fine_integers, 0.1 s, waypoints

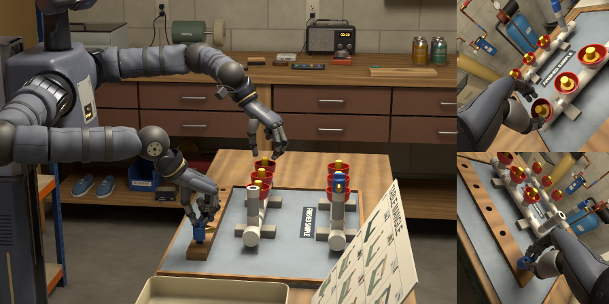R 475 -413 949, 0 0 -100, 89 45 0, 4, tips 15 37 124, 24 55 125, 6 56 125, -10 40 65, -21 39 59. L 609 -81 1003, 0 0 -100, -94 34 0, 40, tips 15 -19 125, 24 -74 126, 6 -74 126, -10 -40 66, -21 -39 59. Camera 684 -1976 1600, -9 95 -30, 100 9 -1
47482,-41349,94922,16481,26687,-11,377,1492,3661,12439,2407,5524,12532,646,5552,12526,-956,4042,6483,-2124,3925,5860,60861,-8114,100333,17969,-25710,7,3971,1526,-1945,12480,2408,-7434,12551,629,-7398,12562,-981,-4004,6604,-2138,-3894,5938

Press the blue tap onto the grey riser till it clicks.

47593,-41348,96484,16460,26694,-13,0,1686,5606,11655,2211,4652,12194,576,4687,12109,-958,4040,6331,-2061,3922,5751,60856,-8073,100348,18002,-25774,-47,3968,1515,-1955,12482,2444,-7368,12544,633,-7405,12559,-985,-4006,6586,-2066,-3905,5891
